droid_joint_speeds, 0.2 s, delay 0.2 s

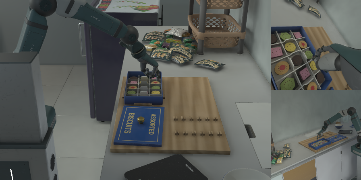R joints 67 15 108 29 0, 275 -475 90, -6 14 -99, 38 -91 -16, 0, tips 33 78 95, 29 110 121, 5 41 64. Torso joints 535. Base. Camera -1228 -470 783, 90 3 -44, 2 -100 -1

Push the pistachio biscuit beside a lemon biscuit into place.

[-0.18, 0.08, -0.01, -0.08, 0.01, 1.00, 0.000, 0.000, 0.000, 0.000, 0.000, 0.000, 0.000, 0.000, 0.000, 0.000, 0.000, 0.000, 0.00]
